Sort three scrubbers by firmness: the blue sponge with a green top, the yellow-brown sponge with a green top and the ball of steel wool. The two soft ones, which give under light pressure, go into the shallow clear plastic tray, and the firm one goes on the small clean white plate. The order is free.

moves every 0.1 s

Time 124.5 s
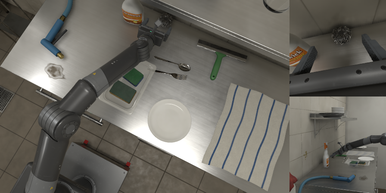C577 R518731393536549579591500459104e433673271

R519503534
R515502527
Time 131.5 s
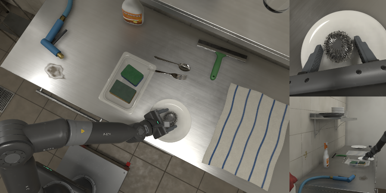C577 R530748282568566532543500410078e412647253

hold
hold
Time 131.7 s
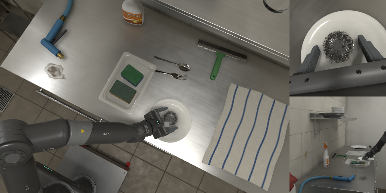C577 R530748282568566532543500410088e412647253

hold
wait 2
R499491499
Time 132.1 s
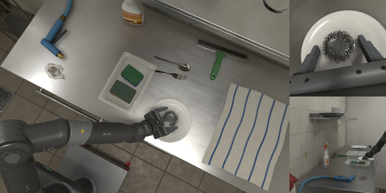C577 R530747282568566532543500410088e412647253

R497481498500500500522
R494471497499500501500
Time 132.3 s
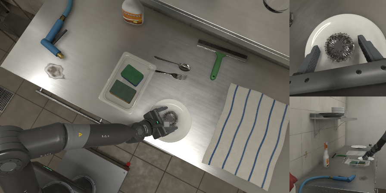C577 R529743282568566532543500410088e411644248

R492468496499500502500
R491470494499500502500
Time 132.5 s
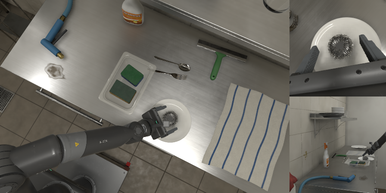C577 R527736281567567532543500410099e413637236

R490476493499500502500
R489479492
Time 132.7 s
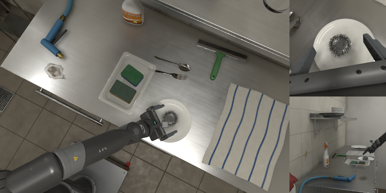C577 R526730279567568531542500409110e417632222

R487481491499500502500
R478481487499499503500
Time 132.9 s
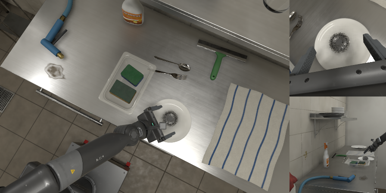C577 R522726277566569530542500409110e417629213

R470476479499500503500
R465475477499500503500
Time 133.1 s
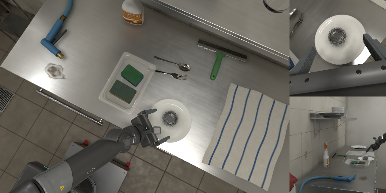C577 R515721272564570530542500409110e412627204

R467477478498500504500
R472480481
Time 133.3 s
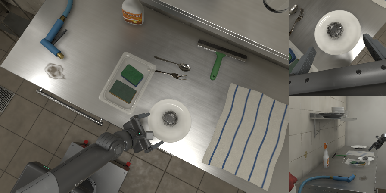C577 R510717268563572529542500409110e405625196

R476484484499499503500
R482487487
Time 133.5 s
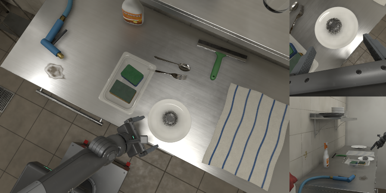C577 R504713264561573529543500410110e400625191

R487491490499500502500
R492495495
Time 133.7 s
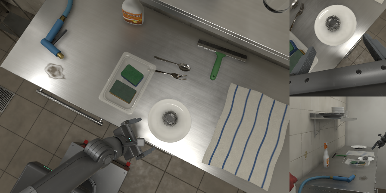C577 R501711262561574529543500410110e396625187

R497498498
hold
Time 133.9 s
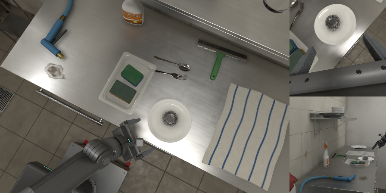C577 R501711262560574528543500410110e396625187

hold
hold
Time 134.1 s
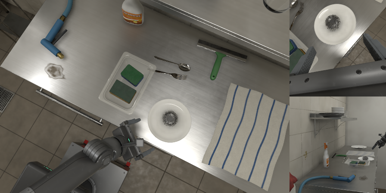C577 R501711262560574528543500410110e396625187

hold
hold
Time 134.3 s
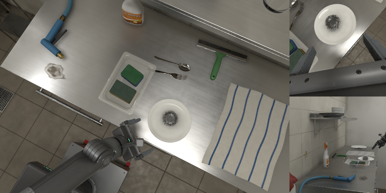C577 R501711262560574528543500410110e396625187

hold
hold
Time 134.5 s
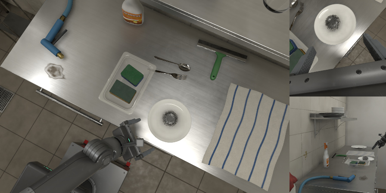C577 R501711262560574528543500410110e396625187

done
